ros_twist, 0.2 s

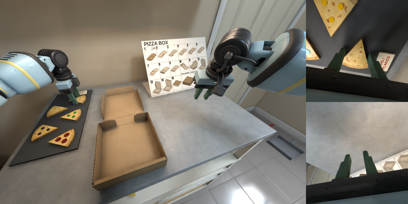R 593 -182 104, 31 1 -95, -1 100 1, 30. L 652 435 22, 1 1 -100, 94 35 1, 55. Base. Head 3 39. Camera 224 4 363, 78 4 -63, 5 -100 0

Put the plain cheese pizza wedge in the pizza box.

right_twist: {linear: {x: 0.000, y: 0.000, z: 0.000}, angular: {x: 0.00, y: 0.00, z: 0.00}}
right_gripper: {position: 0.030}
left_twist: {linear: {x: -0.002, y: -0.006, z: 0.100}, angular: {x: 0.00, y: 0.00, z: 0.03}}
left_gripper: {position: 0.048}
cmd_vel: {linear: {x: 0.000, y: 0.000}, angular: {z: 0.00}}
head: {pan: 0.00, tilt: 0.00}
